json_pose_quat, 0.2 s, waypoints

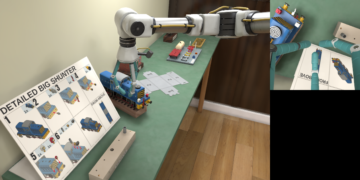R 641 -227 167, 0 0 -100, 16 99 0, 21, tips 0 -17 199, 14 8 199, -15 8 199. Base. Camera 241 507 676, 39 -77 -51, -89 -45 1
{"arm": {"position": [0.641, -0.227, 0.167], "rotation": [0.000, 0.078, 0.997, -0.002], "gripper": 0.021, "thumb": [0.000, -0.017, 0.199], "index": [0.014, 0.008, 0.199], "middle": [-0.015, 0.008, 0.199]}, "base": [0.000, 0.000, 0.000]}

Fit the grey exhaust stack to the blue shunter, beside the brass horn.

{"arm": {"position": [0.628, -0.188, 0.155], "rotation": [-0.002, -0.031, 1.000, 0.002], "thumb": [0.000, -0.017, 0.200], "index": [0.015, 0.008, 0.199], "middle": [-0.015, 0.009, 0.199]}}
